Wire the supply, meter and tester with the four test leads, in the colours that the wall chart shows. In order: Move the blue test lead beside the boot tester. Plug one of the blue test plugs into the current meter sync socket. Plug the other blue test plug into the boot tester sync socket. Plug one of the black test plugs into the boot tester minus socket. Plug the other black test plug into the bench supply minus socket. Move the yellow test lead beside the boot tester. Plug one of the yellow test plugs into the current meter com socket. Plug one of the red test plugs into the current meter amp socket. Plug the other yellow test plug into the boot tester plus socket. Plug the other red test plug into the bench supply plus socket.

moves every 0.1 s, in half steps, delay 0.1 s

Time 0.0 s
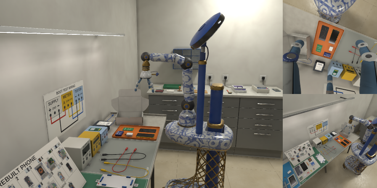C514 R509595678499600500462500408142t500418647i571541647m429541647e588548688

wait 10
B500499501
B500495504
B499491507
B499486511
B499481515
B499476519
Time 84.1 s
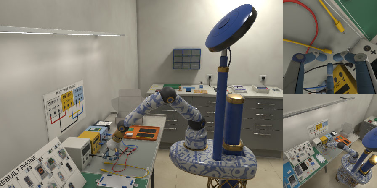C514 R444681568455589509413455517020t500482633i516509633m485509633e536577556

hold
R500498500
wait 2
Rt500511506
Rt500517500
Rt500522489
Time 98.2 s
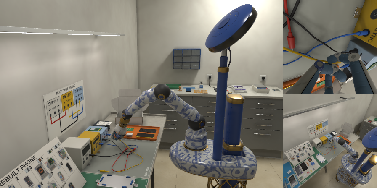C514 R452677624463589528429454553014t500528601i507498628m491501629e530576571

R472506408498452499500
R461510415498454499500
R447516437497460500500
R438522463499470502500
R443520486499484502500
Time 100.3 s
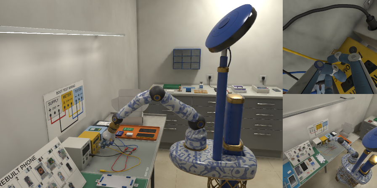C514 R431682605455589509413454518014t500528601i507498628m491500629e523581579

R489498502
R487498497
R482496497
R478496499
R478498503
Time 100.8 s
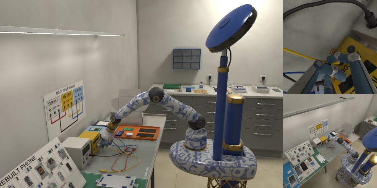C514 R428682605455589509413454518014t500528601i506496627m490498628e521583579

R476498505
R472500507
R470500507
R471500508i490505496
R477498507
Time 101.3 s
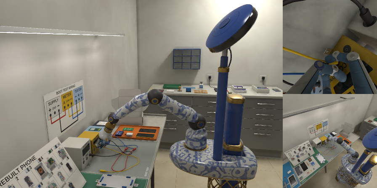C514 R424682605456589509413455518019t500528601i507491624m490492625e519586579

R482500507m509503497
R495500504
R507500500
R517500498t500500501i493505498
R521500499t500500502i493502497m509501495
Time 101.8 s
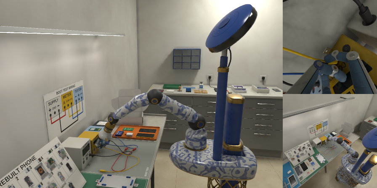C514 R424681605455589509413454518019t500528601i508491625m491492625e520585579

R517500501i492499494m510499493
Rt500500499m509497493
Rm509498494
hold
Rt500489514i498508506m500505506
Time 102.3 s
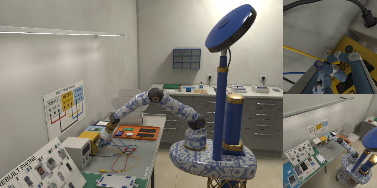C514 R427682605455589509413454518015t500528601i509496628m492496627e521583579

Rt500462531i504512507m494510507
R506496499t500459528i509515506m489513506
R514492498500504500500i510513503m489514504
R530486493500510500500t500477509i507512501m496507500
R546480490501526498500t500484506i501502499m501501499e531482443
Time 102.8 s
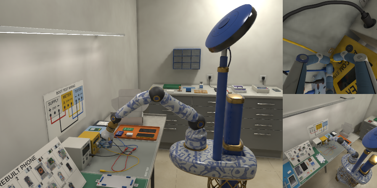C514 R430680605455589510413454520018t500489630i517511634m482510635e522581579

R552472484501544498500t500488503i498497498m503498498e537492412
R555470484501560498500t500499500i497495498e537506395
R554472488502570501500t500505499e535522391
R553474493502574501500t500506499e529538399
R552478497503576500500t500504499m500499500
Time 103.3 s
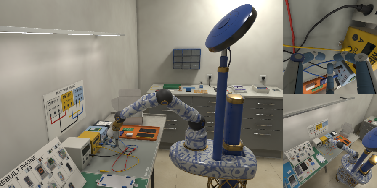C514 R444674602465589529432455558022t500480633i516509633m485510633e532580558

R550484503503578500500
R550490508501578498500
R549496515501578498500
R547504524501578498500
R547512528500576500500
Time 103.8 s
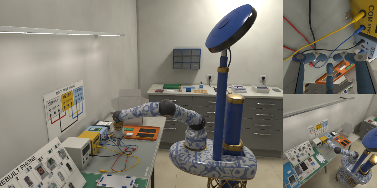C514 R458671605492589544485455588020t500482633i516509632m484509633e534592542

R547518531500572500500
R543528530501562498500e468542509
R535538524501550498500e470542510
R521542516500532500500e480532507
R510538507500514500500e486524505
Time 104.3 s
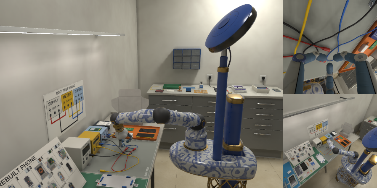C514 R469678612518589542535455582020t500482633i516509632m484509633e526603543

R503522502500504500500e492516501
R500508500e497506500
hold
hold
Rt500506504
Rt500514503
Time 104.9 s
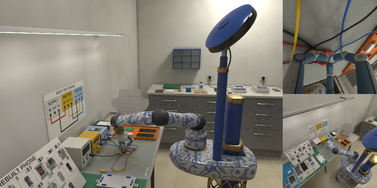C514 R470682612519589541538455581020t500482633i516509632m484509633e525607544

Rt500520494
Rt500524485
Rt500523482
Rt500520481
Rt500517480
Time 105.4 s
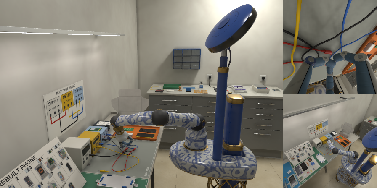C514 R470682612519589541537455581015t500511623i516509632m484509633e525607544

Rt500511485
hold
hold
R498512493500498500500t500501499
R495524484500496500500
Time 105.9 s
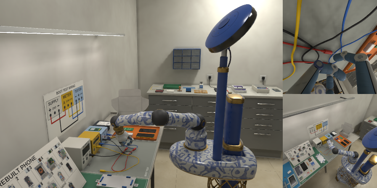C514 R470682612519589541537455581026t500528602i516509632m484509633e525607544

R493528480500494500500
R495528484500494500500
R497524490500496500500
R498520496
R500514500t500500499
